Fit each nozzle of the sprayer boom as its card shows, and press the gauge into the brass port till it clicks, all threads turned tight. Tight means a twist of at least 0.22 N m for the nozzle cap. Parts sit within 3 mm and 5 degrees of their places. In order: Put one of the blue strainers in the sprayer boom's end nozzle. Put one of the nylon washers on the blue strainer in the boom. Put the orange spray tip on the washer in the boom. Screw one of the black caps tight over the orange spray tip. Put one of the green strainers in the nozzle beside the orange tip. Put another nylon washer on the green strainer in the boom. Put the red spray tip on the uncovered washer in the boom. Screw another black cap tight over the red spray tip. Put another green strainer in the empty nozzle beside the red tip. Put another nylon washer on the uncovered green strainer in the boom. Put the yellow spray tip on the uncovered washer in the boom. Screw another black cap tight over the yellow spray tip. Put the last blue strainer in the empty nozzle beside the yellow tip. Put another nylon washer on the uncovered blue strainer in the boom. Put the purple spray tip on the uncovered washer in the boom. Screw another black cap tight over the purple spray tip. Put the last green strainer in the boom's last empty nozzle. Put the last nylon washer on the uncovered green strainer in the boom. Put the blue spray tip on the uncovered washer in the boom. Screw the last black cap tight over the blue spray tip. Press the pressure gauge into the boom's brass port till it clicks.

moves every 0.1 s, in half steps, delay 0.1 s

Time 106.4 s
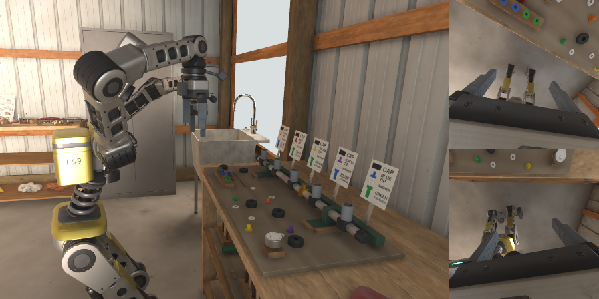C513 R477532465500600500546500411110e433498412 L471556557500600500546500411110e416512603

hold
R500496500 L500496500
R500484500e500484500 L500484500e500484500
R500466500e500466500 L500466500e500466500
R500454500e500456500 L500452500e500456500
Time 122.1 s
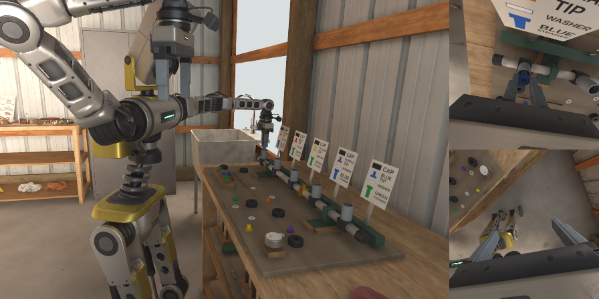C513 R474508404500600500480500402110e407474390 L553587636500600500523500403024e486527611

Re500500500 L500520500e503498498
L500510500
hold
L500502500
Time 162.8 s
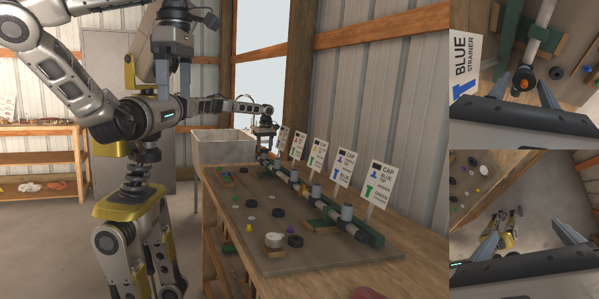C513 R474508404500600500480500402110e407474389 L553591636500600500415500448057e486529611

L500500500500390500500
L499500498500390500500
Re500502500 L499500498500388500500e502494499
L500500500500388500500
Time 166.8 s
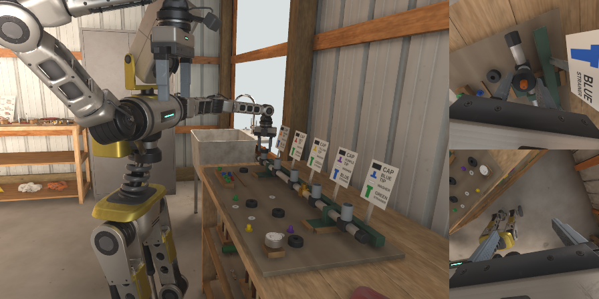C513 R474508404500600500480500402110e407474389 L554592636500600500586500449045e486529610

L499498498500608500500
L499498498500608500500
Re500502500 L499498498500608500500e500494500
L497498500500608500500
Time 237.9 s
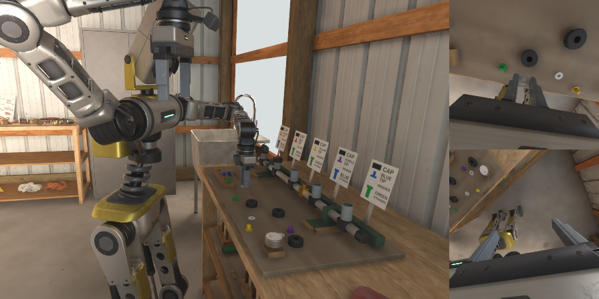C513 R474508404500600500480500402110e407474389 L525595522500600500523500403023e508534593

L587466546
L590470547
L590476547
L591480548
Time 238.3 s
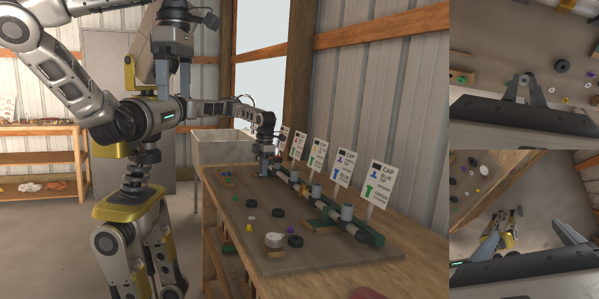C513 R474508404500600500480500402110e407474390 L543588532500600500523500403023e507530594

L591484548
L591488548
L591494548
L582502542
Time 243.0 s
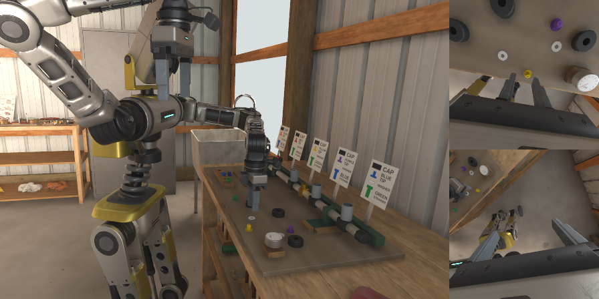C513 R474508404500600500480500402110e407474389 L523604473500600500523500403034e524541543

L494532492
L499516498
hold
hold
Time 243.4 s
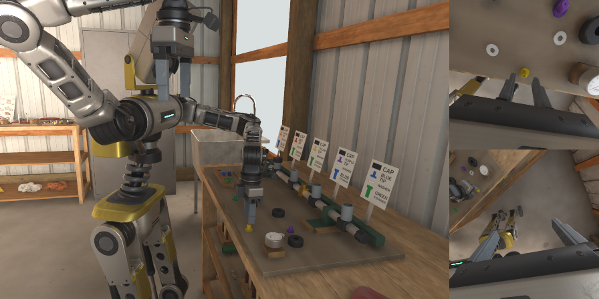C513 R474508404500600500480500402110e407474389 L522610471500600500523500403034e523543542

hold
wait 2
L500514500
L501526502
L500530500
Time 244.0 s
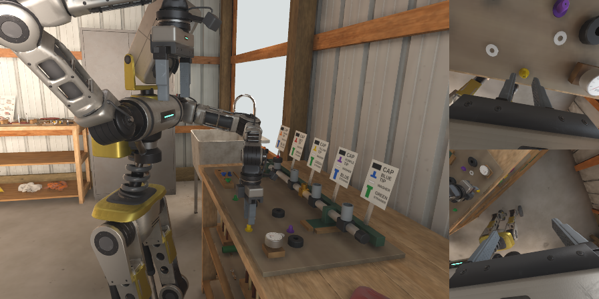C513 R474508404500600500480500402110e407474389 L522612471500600500523500403034e523545542

L500524500
L500516500
hold
L500502500
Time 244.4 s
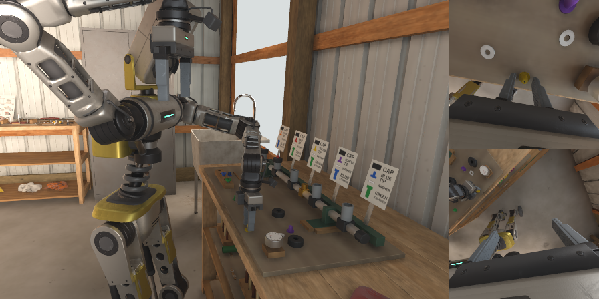C513 R474508404500600500480500402110e407474389 L522616471500600500523500403034e523547542

hold
hold
hold
L502500499500498500476
hold
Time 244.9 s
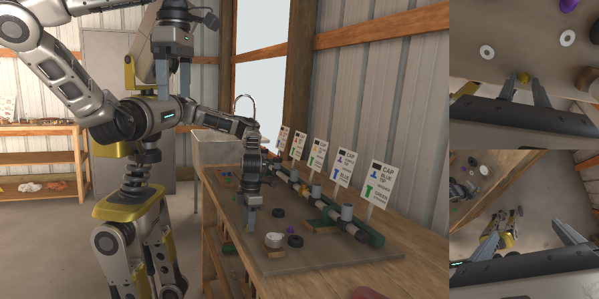C513 R474508404500600500480500402110e407474389 L522616471500600500524500403019e523547542

L500500500500500500500
hold
L500490500
L501472502500500500496
L507448510
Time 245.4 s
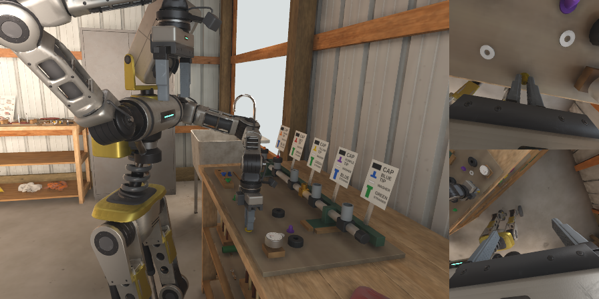C513 R474508404500600500480500402110e407474389 L522615471500600500524500403013e523546542

L515428524e510456527
L527422542e509450543
L540426560e504452561
L549436573
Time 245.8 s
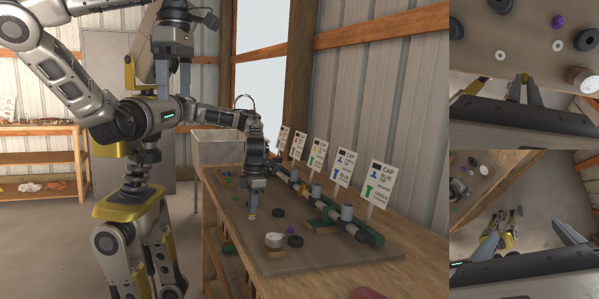C513 R474508404500600500480500402110e407474389 L526600478500600500524500403013e524536551

L555444581
L557454584
L559462586
L560466588
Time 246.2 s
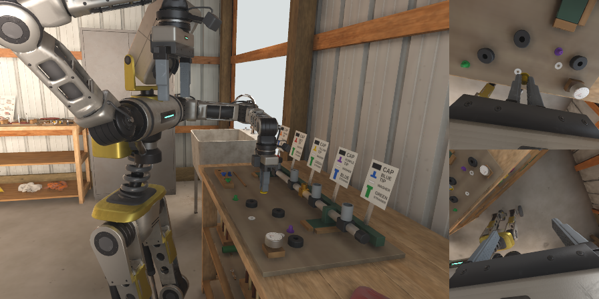C513 R474508404500600500480500402110e407474389 L538588495500600500524500403013e522531567

L561470589
L561474589
L561478589e479486549
L562482591e479484539
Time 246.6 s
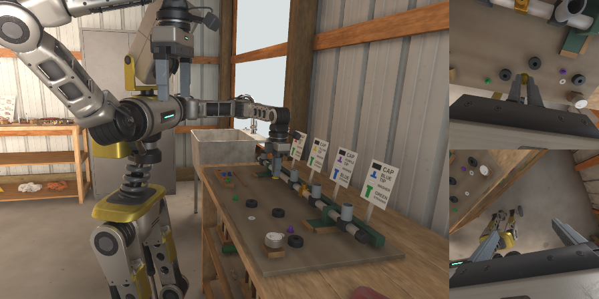C513 R474508404500600500480500402110e407474389 L551582514500600499524500403013e517528579

L562484591
L560486592
L562490594
L559496586
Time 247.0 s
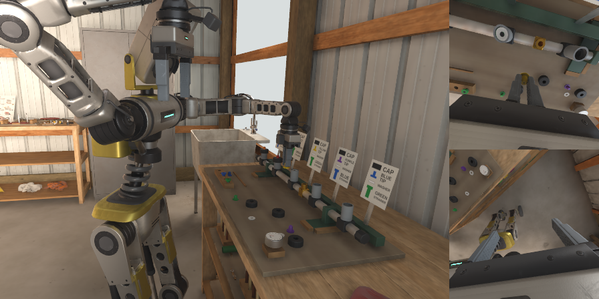C513 R474508404500600500480500402110e407474389 L565579534500600500524500403013e513527585

L549502573
L536508551
L520516528
L508518511
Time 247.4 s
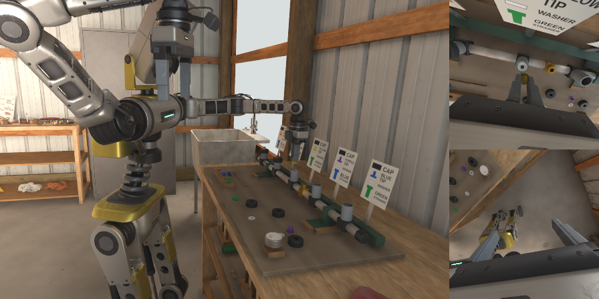C513 R474508404500600500480500402110e407474389 L574580548500600500524500403013e513528586

L502514503
hold
L499502498
hold
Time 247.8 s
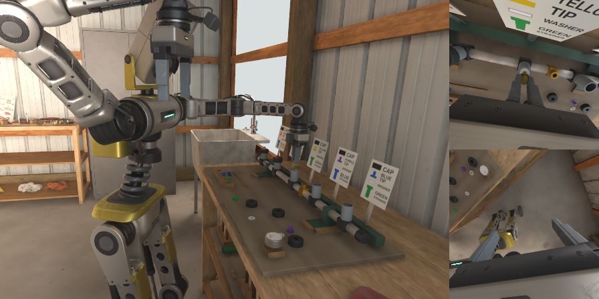C513 R474508404500600500480500402110e407474389 L575582549500600500524500403013e513529586

hold
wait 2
L502514499
L502526499
L500530500e502504499
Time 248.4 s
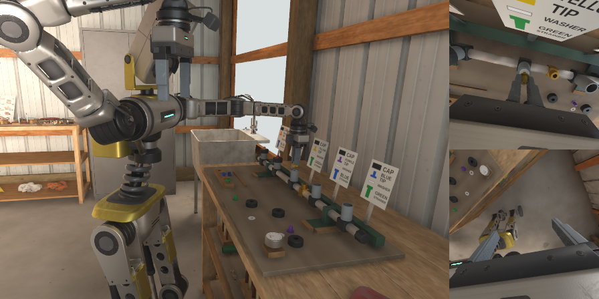C513 R474508404500600500480500402110e407474389 L575585548500600500524500403013e513530586

L501522502
L500514500
L500508500
hold
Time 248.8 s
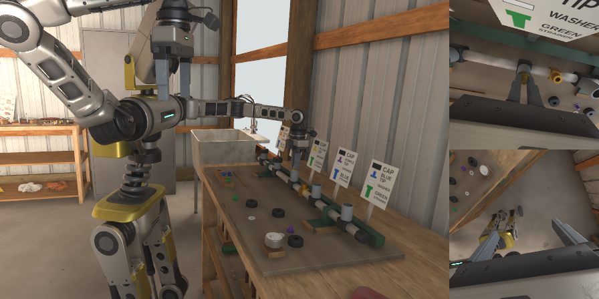C513 R474508404500600500480500402110e407474389 L575588548500600500524500403013e513530586

hold
L500502500500500500540
L500502500500500500540
L500502500500500500529
hold
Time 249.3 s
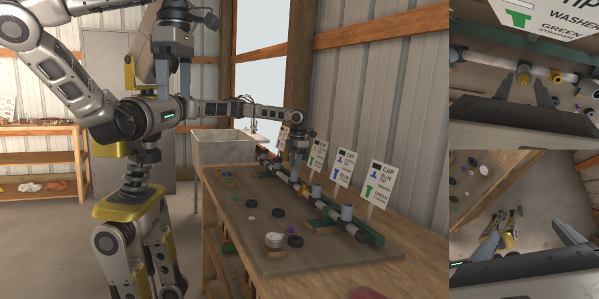C513 R474508404500600500480500402110e407474389 L575589548500600500524500403053e513530586

hold
hold
L500488500
L500466500
L481458487
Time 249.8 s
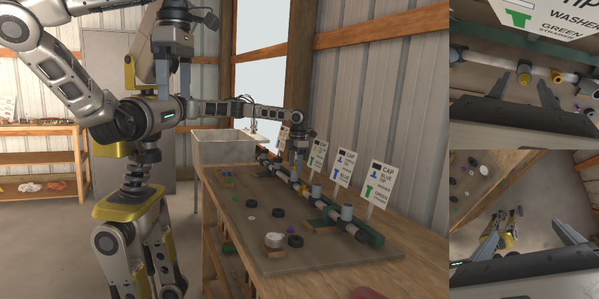C513 R474508404500600500480500402110e407474389 L575587549500600500524500403057e513529586

L447466467
L421486451
L409504444
L405520442
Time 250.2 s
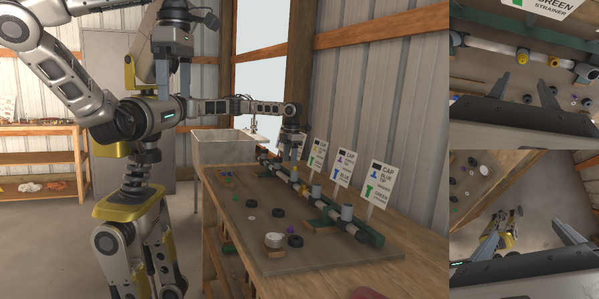C513 R474508404500600500480500402110e407474389 L562581541501600500524500403057e509528591

L408528443e491508511
L409538444e498508501
L412548445e502516496
L420562449e507522490
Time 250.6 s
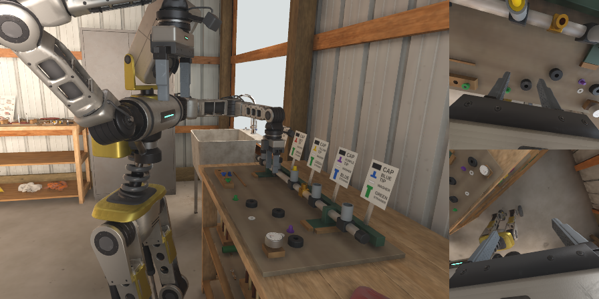C513 R474508404500600500480500402110e407474389 L543588529501600500524500403057e508531592

L429574455
L446576465
L466572480
L484556492
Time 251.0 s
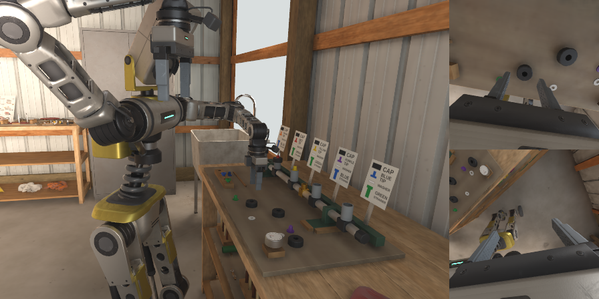C513 R474508404500600500480500402110e407474390 L529603520500600500524500403057e510538589

L495536496
L499518498
hold
hold
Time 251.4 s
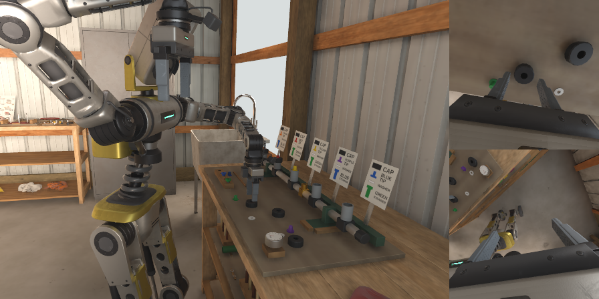C513 R474508404500600500480500402110e407474390 L528610519500600500524500403057e510540588

hold
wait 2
L503514500
L503530500
L500532500
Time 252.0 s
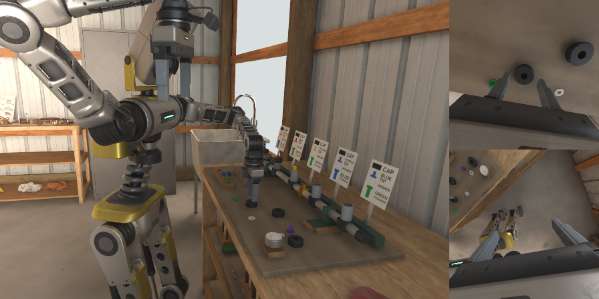C513 R474508404500600500480500402110e407474390 L528612520500600500524500403057e510541587

L498526501
L500516500
L500508500
hold
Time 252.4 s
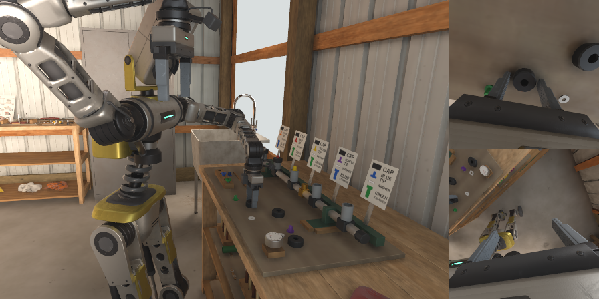C513 R474508404500600500480500402110e407474390 L528617520500600500524500403057e510543587

L500502500
hold
hold
L500500500500500500482
hold
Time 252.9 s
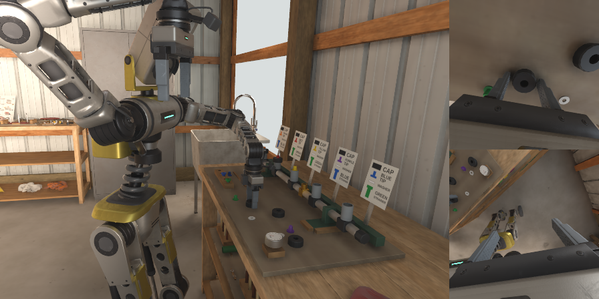C513 R474508404500600500480500402110e407474390 L528617520500600500524500403057e510543587

hold
hold
L500496500
L500482500500500500492
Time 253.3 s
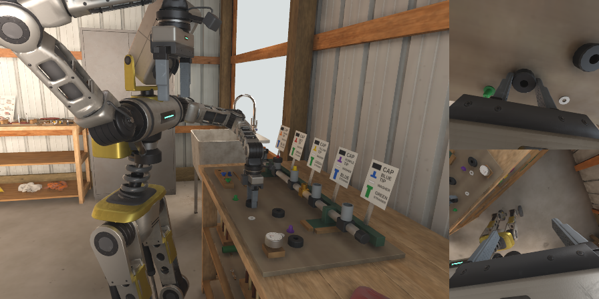C513 R474508404500600500480500402110e407474390 L528617520500600500524500403045e510543587

L502462499
L508438504
L515418511e498458511
L527410517
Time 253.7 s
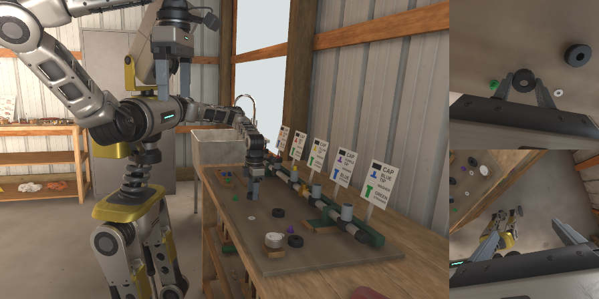C513 R474508404500600500480500402110e407474389 L530605521500600500524500403045e510538589

L540410525
L553418533
L562424539
L570434543
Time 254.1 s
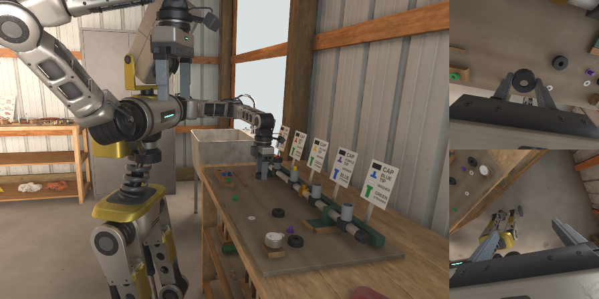C513 R474508404500600500480500402110e407474389 L540587527500600500524500403045e508530592

L574442545
L579452549
L582458550
L586466552e511484485
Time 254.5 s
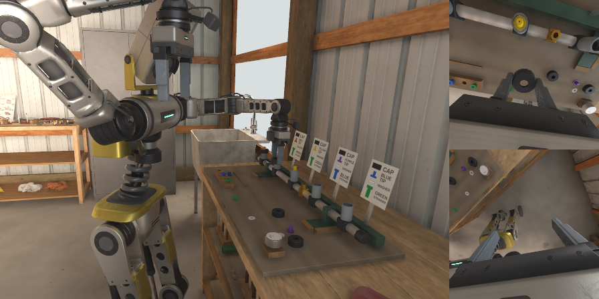C513 R474508404500600500480500402110e407474389 L557576538499600500524500403045e509526591

L586474552e517482476
L574488545
L557498535
L535506522
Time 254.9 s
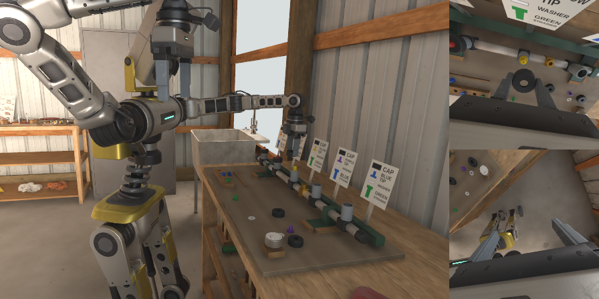C513 R475508404500600500480500402110e407475390 L573572547499600500524500403045e513524586

L514512510
L504508502
hold
L500502500
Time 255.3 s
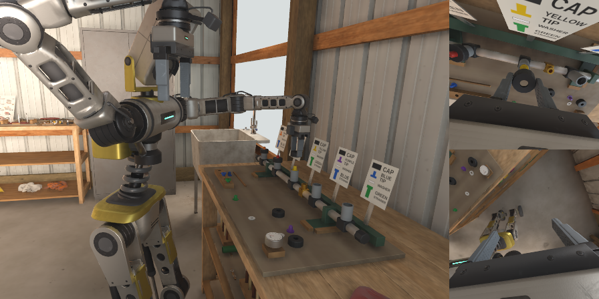C513 R474508404500600500480500402110e407475390 L575574549500600500524500403045e513525586

hold
hold
hold
L500522500
L500546500
